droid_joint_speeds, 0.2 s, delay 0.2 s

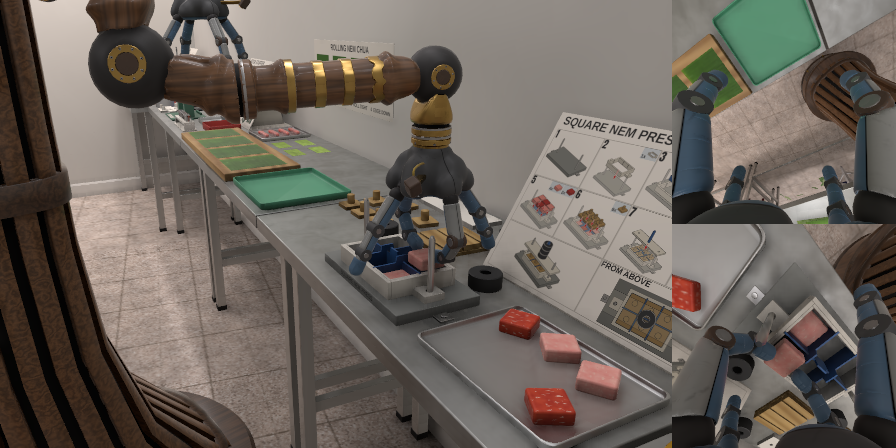R joints -20 -9 49 98 7 -92 -103, 411 -486 65, 0 0 -100, 26 96 0, 37, tips 0 -28 162, 125 0 173, 0 29 163, -122 0 174. L joints 80 53 -111 136 50 -103 148, 425 251 325, 0 0 -100, 0 -100 0, 195, tips 0 110 179, 110 0 179, 0 -110 179, -110 0 179. Torso joints 592. Base. Camera -236 -1057 424, 59 73 -34, 77 -63 -2

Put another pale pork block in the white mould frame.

[0.00, 0.02, 0.01, -0.04, -0.01, 0.03, -0.02, 0.80, 0.000, -0.020, 0.007, 0.000, 0.000, 0.000, 0.000, 0.015, 0.003, 0.000, 0.000, 0.000, 0.00, 0.00, 0.00, 0.00, 0.00, 0.00, 0.00, 0.00, 0.000, 0.000, 0.000, 0.000, 0.000, 0.000, 0.000, 0.000, 0.000, 0.000, 0.000, 0.000, 0.000, 0.000, 0.000, 0.00]
